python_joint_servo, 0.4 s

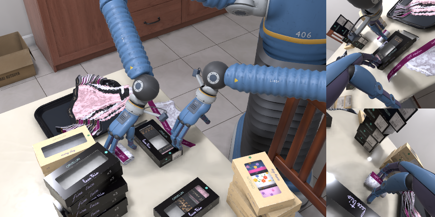R joints -33 113 24 114 51 -60 95, 696 -555 20, 6 -4 -100, 80 -60 7, 65, tips 15 3 143, 24 83 142, 6 83 142, -9 31 70. L joints 104 -1 -95 94 70 -67 62, 599 -345 60, -13 7 -99, -76 64 14, 116, tips 15 27 139, 23 -111 142, 6 -111 142, -10 -112 137. Torso joints 221. Camera 1513 -199 1016, -71 -19 -68, -24 97 -2
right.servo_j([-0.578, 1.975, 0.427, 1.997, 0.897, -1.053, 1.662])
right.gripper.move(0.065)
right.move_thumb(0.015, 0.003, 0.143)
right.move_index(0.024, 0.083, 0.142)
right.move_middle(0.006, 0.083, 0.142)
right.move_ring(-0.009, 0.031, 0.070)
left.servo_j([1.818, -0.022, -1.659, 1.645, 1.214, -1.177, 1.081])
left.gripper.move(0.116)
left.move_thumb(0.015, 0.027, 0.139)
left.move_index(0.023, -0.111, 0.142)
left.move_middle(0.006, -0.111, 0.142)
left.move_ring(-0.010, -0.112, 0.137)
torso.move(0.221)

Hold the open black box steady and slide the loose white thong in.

right.servo_j([-0.579, 1.974, 0.426, 1.997, 0.894, -1.052, 1.663])
right.gripper.move(0.034)
right.move_thumb(0.015, 0.019, 0.144)
right.move_index(0.024, 0.065, 0.142)
right.move_middle(0.006, 0.065, 0.142)
right.move_ring(-0.009, 0.032, 0.070)
left.servo_j([1.815, -0.024, -1.659, 1.637, 1.228, -1.181, 1.071])
left.move_middle(0.007, -0.112, 0.142)
